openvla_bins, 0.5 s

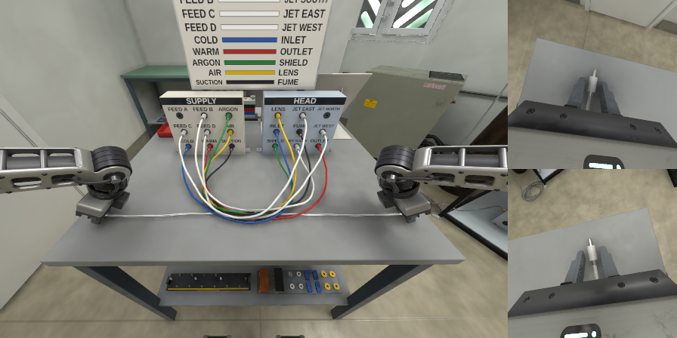R 412 119 461, 58 62 53, 1 64 -77, 28. L -413 122 459, -57 63 53, -1 -65 76, 27. Base. Head 0 40. Camera 404, 0 -76 -64

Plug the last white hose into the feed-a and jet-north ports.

128 122 122 128 128 128 0 128 122 122 128 128 128 0 128 128 128 128 128
